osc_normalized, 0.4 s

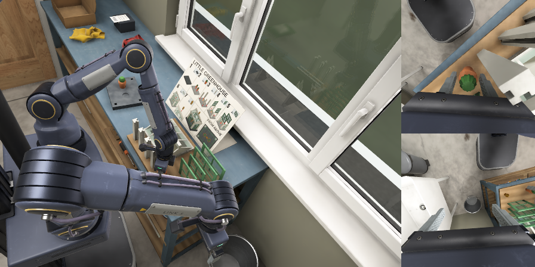R 361 -392 1106, 0 0 -100, 0 100 0, 110. L 407 5 820, 0 0 -100, 59 81 0, 53. Base. Camera 141 -576 1845, 38 53 -76, 90 -42 16

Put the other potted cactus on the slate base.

[0.000, 0.000, 0.000, 0.000, 0.000, 0.000, -1.00, 0.000, 0.000, 0.000, 0.000, 0.000, 0.000, 0.44, 0.000, 0.000, 0.000]
